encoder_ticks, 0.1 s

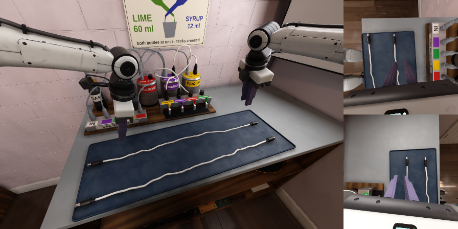R joints 114 43 -113 73 91 -89 -63, 584 -387 159, 13 -26 -96, -99 -3 -13, 24. L joints 120 16 -123 89 114 -83 -13, 478 141 118, 0 25 -97, 96 26 7, 24. Torso joints 312. Base. Camera 154 -9 471, 76 -8 -65, -11 -99 0
3342,2532,760,2880,3087,1035,1326,24,3419,2233,653,3066,3344,1105,1896,24,312,0,0,2048

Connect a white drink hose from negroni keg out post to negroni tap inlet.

3301,2540,732,2902,3034,1051,1294,24,3400,2249,625,3100,3317,1086,1882,24,312,0,0,2048
